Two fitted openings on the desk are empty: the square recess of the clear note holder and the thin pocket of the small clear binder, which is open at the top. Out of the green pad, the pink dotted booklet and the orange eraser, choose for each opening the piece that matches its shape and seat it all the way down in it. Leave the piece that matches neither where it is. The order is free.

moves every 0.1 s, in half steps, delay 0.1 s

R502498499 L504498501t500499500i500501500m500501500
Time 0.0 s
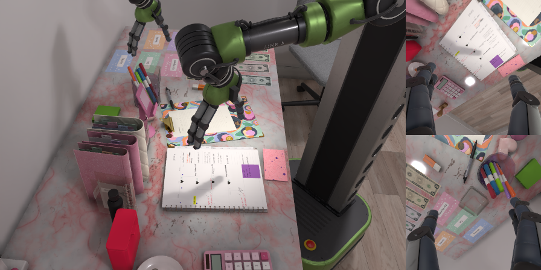C543 R461646517500600500423500436126t500425646i512574647m488574647e533572506 L514635401500600500577500564126t500575645i512426647m488426647e582555408

L512510503499504504500t500491500i500509500m500509500
L522526510497508510500t500488500i500512500m500512500
R504498501 L542552520495516517500t500489500i500511500m500511500
L558572530494524523500t500489500i500511500m500511500
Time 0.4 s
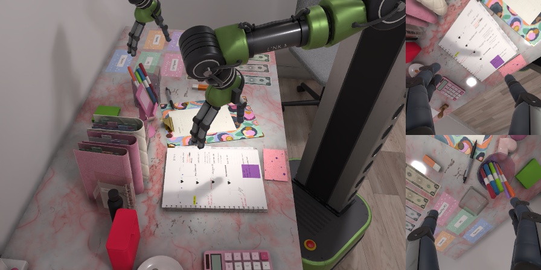C543 R461646517500600500423500436126t500425646i512574647m488574647e533572506 L515637402497600499579503562113t500566646i512436647m488436647e584557408

L573586536490530528500t500489500i500511500m500511500
L579588537490532530500t500489500i500511500m500511500
L585586537489532532500t500489500i500511500m500511500
L588582536489534532500t500489500i500511500m500511500
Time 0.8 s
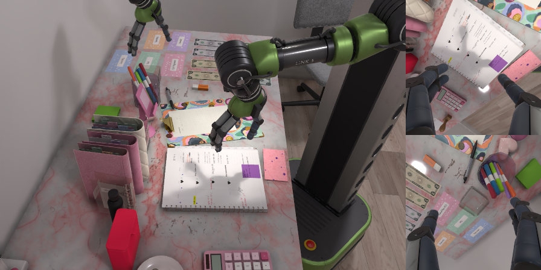C543 R462646517500600500423500436126t500425646i512574647m488574647e533572506 L526652408481598496586519547087t500553646i512448647m488448647e602571414

L592580535489534534500t500489500i500511500m500511500
L596574536491536535500t500489500i500512500m500512500
L602568535490536537500t500496500i500503500m500503500
L606562536490536537500t500485497i500511498m500511498
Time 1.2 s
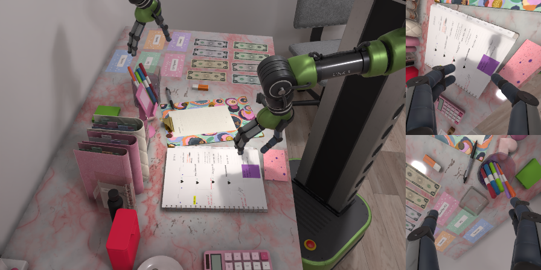C543 R461646517500600500423500436126t500425646i512574647m488574647e533572506 L541665414461592496588538527062t500540646i512461647m488461647e626580419

L611556535488536536500t500496499i500503499m500503499
L613548534488538536500t500486497i500512498m500512498
L607540533489536534500t500504501i500499501m500499501
L594530527492532531500
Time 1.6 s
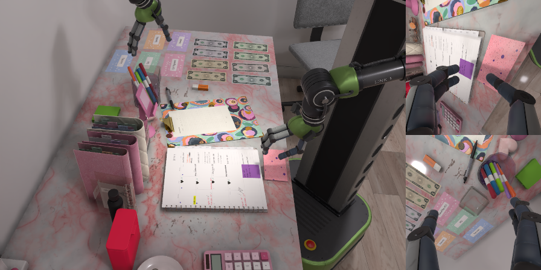C543 R462646517500600500423500436126t500425646i512574647m488574647e532572506 L559675421442582501582558505043t500530644i512469645m488469645e652582422

L567518520494522523500i500495501m500495501
L539508510
hold
hold
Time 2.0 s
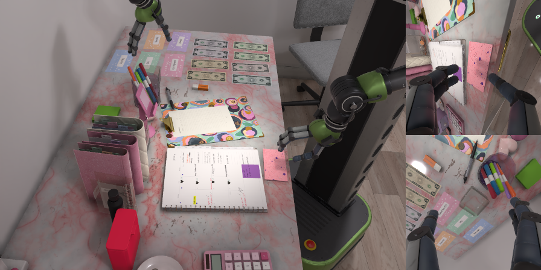C543 R462646517500600500423500436126t500425646i512574647m488574647e532572506 L569678424433574506574567493053t500536645i512465647m488465647e667580421

hold
hold
hold
hold
L504500499
